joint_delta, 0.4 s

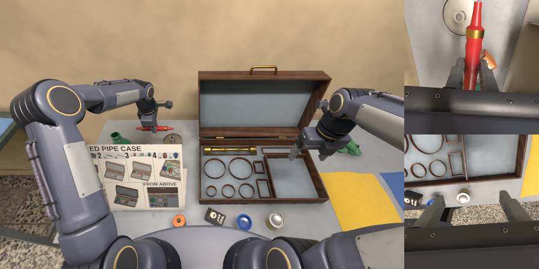R joints 1 1 -11 111 -21 64 -4, 352 -334 302, 0 0 -100, 0 -100 0, 87. L joints 5 48 9 77 -33 56 -71, 585 214 170, 7 0 -100, -100 1 -7, 23. Torso joints 592. Base. Head 0 52. Camera 49 0 800, 62 0 -79, 0 -100 0

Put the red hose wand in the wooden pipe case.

L403502498551501504616493 B500500500
